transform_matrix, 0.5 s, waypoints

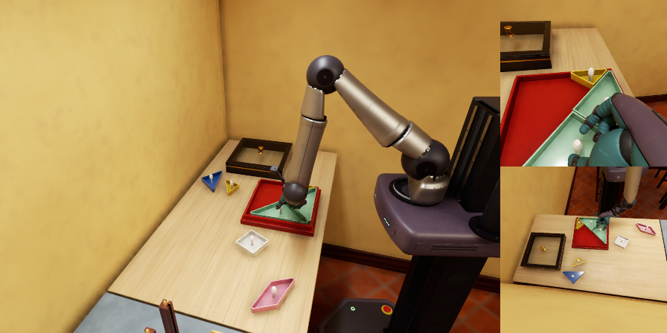R 425 -194 78, 44 -29 -85, -64 -76 -7, 17, tips 15 24 125, 15 69 126, 7 43 74, -10 40 66, -21 39 60. Base. Camera 479 767 834, 6 -85 -52, -100 -6 -2
matrix: 0.625 -0.641 0.444 0.425 -0.576 -0.764 -0.292 -0.194 0.526 -0.074 -0.847 0.078; gripper: 0.017; thumb: 0.015 0.024 0.125; index: 0.015 0.069 0.126; middle: 0.007 0.043 0.074; ring: -0.010 0.040 0.066; little: -0.021 0.039 0.060
base: 0.000 0.000 0.000

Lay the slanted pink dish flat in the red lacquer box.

matrix: 0.838 -0.159 0.523 0.431 -0.154 -0.987 -0.054 -0.001 0.524 -0.035 -0.851 0.090; index: 0.015 0.069 0.125; ring: -0.010 0.040 0.065
